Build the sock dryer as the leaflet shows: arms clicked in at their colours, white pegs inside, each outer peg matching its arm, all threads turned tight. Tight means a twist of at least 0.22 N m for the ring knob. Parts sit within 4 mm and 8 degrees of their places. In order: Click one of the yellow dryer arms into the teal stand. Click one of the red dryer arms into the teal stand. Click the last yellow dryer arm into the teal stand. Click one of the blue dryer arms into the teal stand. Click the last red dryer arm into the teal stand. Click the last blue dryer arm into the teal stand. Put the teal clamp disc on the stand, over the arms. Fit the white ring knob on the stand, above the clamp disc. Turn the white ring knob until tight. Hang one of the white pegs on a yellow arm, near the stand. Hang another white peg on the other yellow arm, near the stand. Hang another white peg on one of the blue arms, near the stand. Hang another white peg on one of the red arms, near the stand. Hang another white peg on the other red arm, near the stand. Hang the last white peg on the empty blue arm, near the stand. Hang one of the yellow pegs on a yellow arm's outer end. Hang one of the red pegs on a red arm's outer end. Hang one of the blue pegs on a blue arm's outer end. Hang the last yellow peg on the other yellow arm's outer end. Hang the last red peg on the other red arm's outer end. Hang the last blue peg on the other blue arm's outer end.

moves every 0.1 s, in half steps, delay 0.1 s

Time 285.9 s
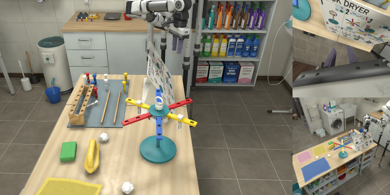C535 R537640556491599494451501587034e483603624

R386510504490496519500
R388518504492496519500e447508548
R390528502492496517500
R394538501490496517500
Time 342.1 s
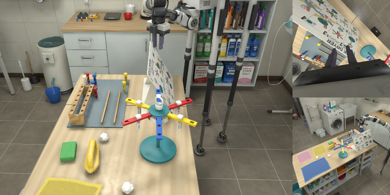C535 R516635558500600499574499433030e511608642

B505494503
B511486505
B518477508
B523470511
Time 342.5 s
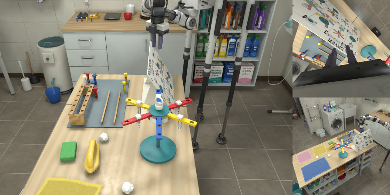C535 R514635559500600500575500434030e508608643

B524468512
B522471510
B517478508
B510488505
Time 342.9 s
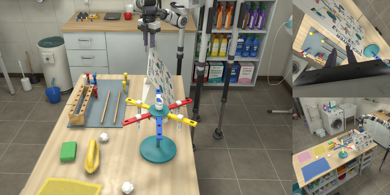C535 R504635564500600499577499437030e496608648

B506495503
B512494504
B522489507
B525487508
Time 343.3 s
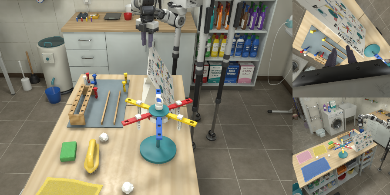C535 R502634563500600499578500438030e491608648

B517491505
hold
hold
hold
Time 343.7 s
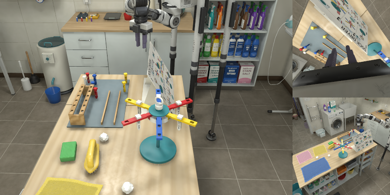C535 R496635562500600499579499439030e484608646

hold
hold
hold
R500500500500502500503
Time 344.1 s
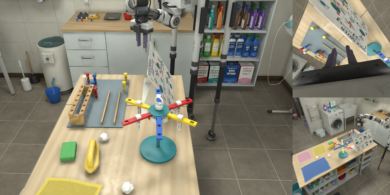C535 R496635562500600499579500439030e484608646

R490504503500506500500
R479512508500514500500
R460524518500530500500
R440534527500544500500
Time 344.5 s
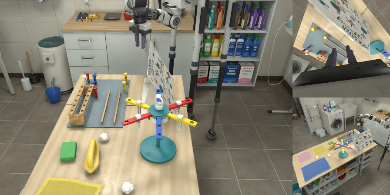C535 R494636563500600499576500435030e483608648

R425544532500556500500
R417550535500562500500
R414552537500564500500
R414552537500564500500
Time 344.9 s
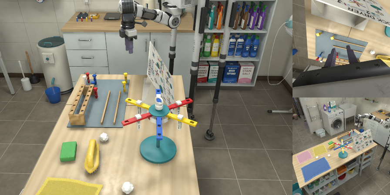C535 R477646570500600500539500408033e475612656

R414552537500564500500
R415550537500564500500
R416550539500564500500
R414550537500564500500
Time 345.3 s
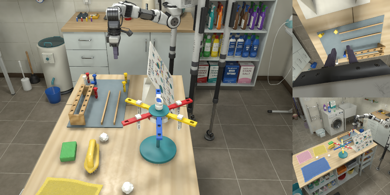C535 R458658579500600500491500400033e468616666

R414552537500564500500
R414552537500564500500
R415550537500564500500
R415550537500564500500
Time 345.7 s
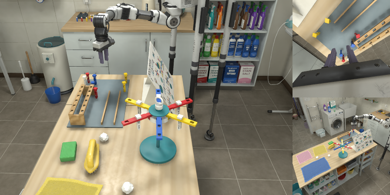C535 R439669587500600500445500416033e464621672

R415552537500564502500
R414552537500564502500
R415552537498562500500
R417550535498562500500
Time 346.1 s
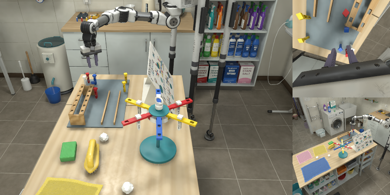C535 R421680595500600500412501452033e462627675

R425548532500558502500
R439546527500548502500
R464538516500528502500
R485528506
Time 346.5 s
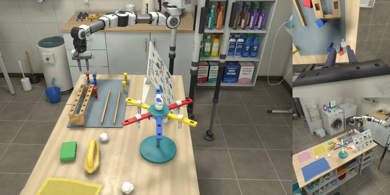C535 R406690601500600500401500490033e461633673

R496516500
hold
R500500500500500500500
hold
hold
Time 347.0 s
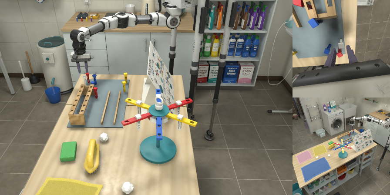C535 R405693602500600500400500491033e461635672

R502510500500506500500
R502520502500510500500
R500530502500512500500
R498532502500510500500
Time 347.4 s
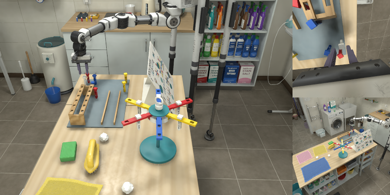C535 R405695602500600500400500495033e461636673

R500530500500506500500
R500522500
R500512500
hold
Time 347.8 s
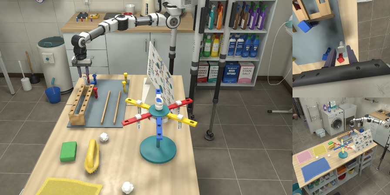C535 R405702602500600500400500500033e461639673

hold
R500500500500500500467
hold
hold
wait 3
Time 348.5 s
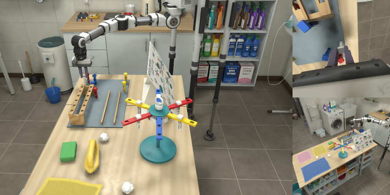C535 R405702602500600500400500500019e461640673

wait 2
R500494500
R500480500
R506458497
R517434494500498500500
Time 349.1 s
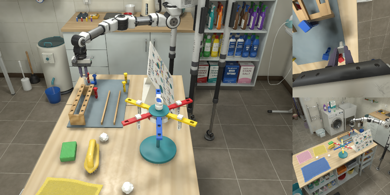C535 R405700602500600500400500500019e461639673

R539422486500496500500
R566428477500494500500
R583434469500492500500
R587436467500490498500
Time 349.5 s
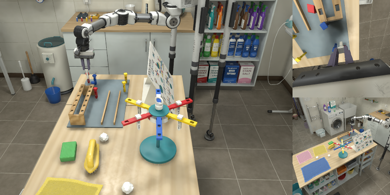C535 R413685599499600500400499497019e461630676

R587436467500490498500
R589436466500490498500
R589436466502492500500
R589436466500492500500
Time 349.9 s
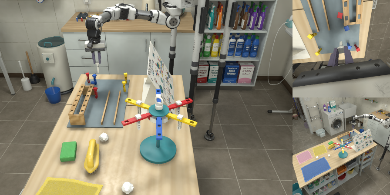C535 R432671592500600500401500490019e462622677

R587436467500490498500
R587436467500490498500
R589438466500490500500
R591438466500490500500
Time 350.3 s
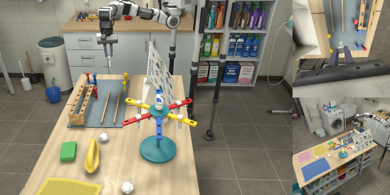C535 R449659585500600500401500484019e466614673

R591440466502490500500
R591444466500488500500
R593446464500488498500
R593450464500490498500
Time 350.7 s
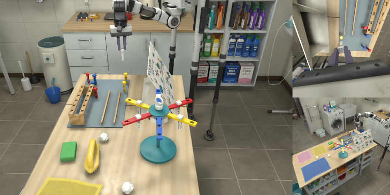C535 R471644577499600500403499475019e472607665

R597454463500492500500
R599460463500494500500
R600468461500494500500
R602482461500492500500
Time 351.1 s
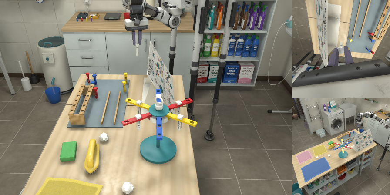C535 R492634569500600500405500469019e481602655

R601494463500492500500
R595498464500492500500
R575500472500494500500
R548502481498496500500
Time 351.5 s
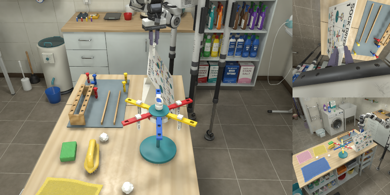C535 R514632561500600501407500464019e491600644

R525502489
R510502497500498498500
hold
hold
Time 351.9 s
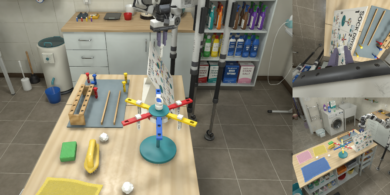C535 R521632559500600500408500462019e495600641

hold
B497503499
B491509496
B481519492
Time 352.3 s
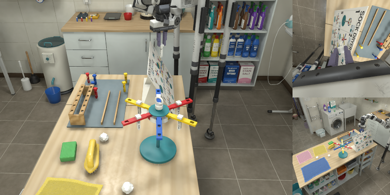C535 R521632559500600500408500461019e495601641

B473527489
B468533486
B467534486
B469532487
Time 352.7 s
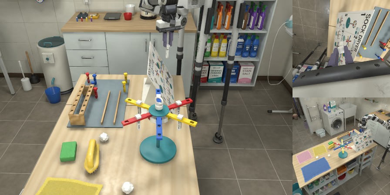C535 R530632556500600500407500464019e506601639

B474526489
B483517492
B493508496
B499503499
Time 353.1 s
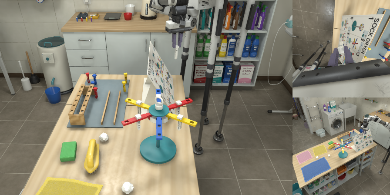C535 R540632553500600500405500467019e519601637

B499506499
B497512497
B496518494
B494523493
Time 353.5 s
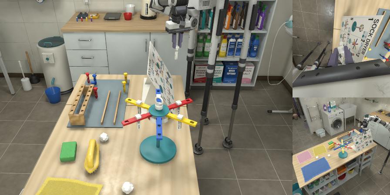C535 R540632552500600500405500468019e520601635

B493528492
B492532490
B492535489
B491538488
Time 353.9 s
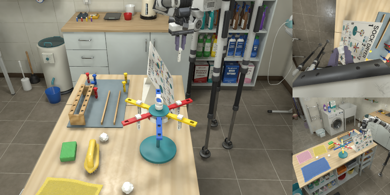C535 R543632544500600500404500470019e525601628

B491540488
B490541487
B490542487
B490543487
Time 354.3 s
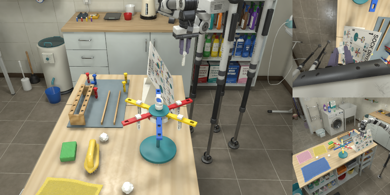C535 R547632533500600500403500474019e532601618

B490542488
B491540488
B491538488
B492536489
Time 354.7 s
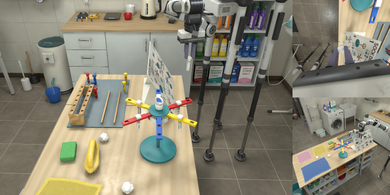C535 R551632520500600500403500478019e539601606

B492532490
B493528491
B494524493
B496520494
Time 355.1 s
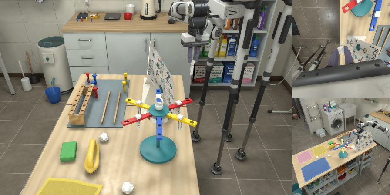C535 R554632511500600500402500481019e544601597

B497514496
B498509497
hold
B500503499
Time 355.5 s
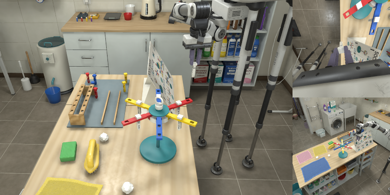C535 R555632506500600500402500482019e547601593

B501507498
R500500498 B503513496
B504519495
B505524493
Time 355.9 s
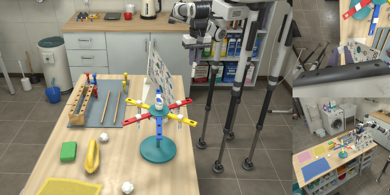C535 R554632506500600500402500483019e546601591

B506528492
B507532491
B507535490
B508538489
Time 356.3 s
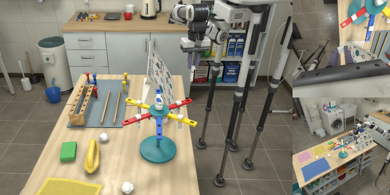C535 R550632495500600500401500485019e545600581

B509540488
B509542488
B509542487
B509542487
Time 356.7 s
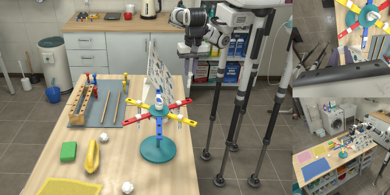C535 R545632482500600500401500489019e543600568

B509541488
B509540489
B508538489
B507535489
